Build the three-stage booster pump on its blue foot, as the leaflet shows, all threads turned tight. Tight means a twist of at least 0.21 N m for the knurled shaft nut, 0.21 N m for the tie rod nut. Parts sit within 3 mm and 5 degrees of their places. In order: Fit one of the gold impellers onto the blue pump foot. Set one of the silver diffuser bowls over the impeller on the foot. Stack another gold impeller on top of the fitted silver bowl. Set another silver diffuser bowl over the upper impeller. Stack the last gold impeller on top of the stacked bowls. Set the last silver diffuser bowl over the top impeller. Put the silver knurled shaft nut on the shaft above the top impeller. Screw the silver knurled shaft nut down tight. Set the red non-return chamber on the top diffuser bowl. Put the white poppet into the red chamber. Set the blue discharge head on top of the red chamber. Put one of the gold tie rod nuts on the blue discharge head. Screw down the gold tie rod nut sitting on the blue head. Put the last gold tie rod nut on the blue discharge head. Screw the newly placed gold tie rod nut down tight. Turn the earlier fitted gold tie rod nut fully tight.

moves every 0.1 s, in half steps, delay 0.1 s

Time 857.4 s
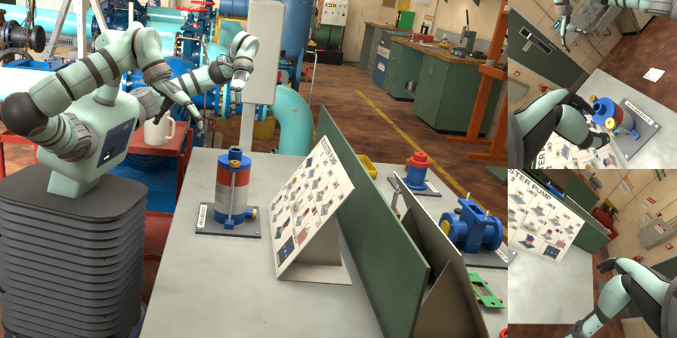C521 R466587519500600500589500454081t513477596i518600597m503601598e389579495 L495595612500600500502500600024t513486605i512435605m506463562e477583697

hold
hold
hold
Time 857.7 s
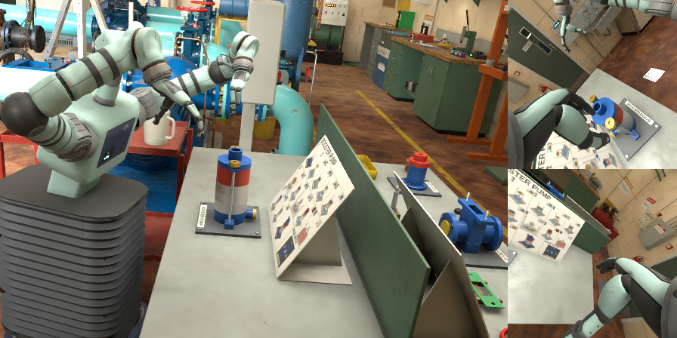C521 R466587519500600500589500454081t513477596i518600597m503601598e389579495 L495595612500600500502500600024t513486605i512435605m506463562e477583697

done
